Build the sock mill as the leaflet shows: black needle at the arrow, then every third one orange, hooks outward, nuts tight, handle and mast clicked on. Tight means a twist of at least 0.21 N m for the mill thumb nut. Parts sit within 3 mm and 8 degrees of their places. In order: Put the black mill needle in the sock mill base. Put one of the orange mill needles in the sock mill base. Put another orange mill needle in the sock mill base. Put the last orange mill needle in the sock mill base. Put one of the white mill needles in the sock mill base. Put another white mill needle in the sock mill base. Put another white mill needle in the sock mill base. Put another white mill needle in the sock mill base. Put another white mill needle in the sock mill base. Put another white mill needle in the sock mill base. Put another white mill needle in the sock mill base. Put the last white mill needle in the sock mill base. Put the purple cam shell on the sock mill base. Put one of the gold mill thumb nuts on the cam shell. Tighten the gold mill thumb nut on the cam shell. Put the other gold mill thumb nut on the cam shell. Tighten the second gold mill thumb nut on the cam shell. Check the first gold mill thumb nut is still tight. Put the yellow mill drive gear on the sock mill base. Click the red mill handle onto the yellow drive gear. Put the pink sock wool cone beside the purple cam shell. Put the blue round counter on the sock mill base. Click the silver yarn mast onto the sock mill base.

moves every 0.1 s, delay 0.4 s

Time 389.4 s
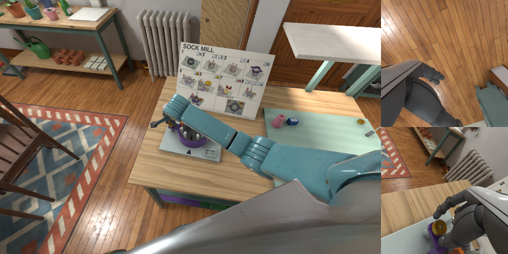C554 R477644360500600499470501595007t499530625i531560626m506545569e547599298 L438697128515524404518404478096t515512623i521394624m504394625e442591158 E479554

Rt510505498i495495497
Rt510506498i494495497
Rt511507498i494494497
Rt511507498i494493497
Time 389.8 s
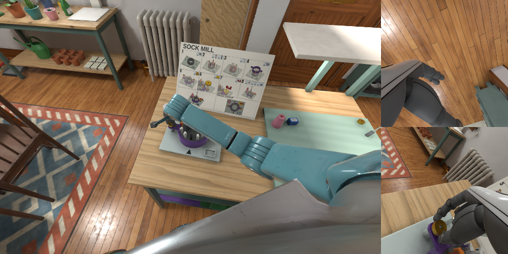C554 R477644360500600499470501595004t502532625i528558626m506545569e547599298 L437697128515524404518404478096t515512623i521394624m504394625e442591158 E479554

Rt510508498i495492498
Rt508509498
Rt504499500i497501500
Rt502496500i498504500
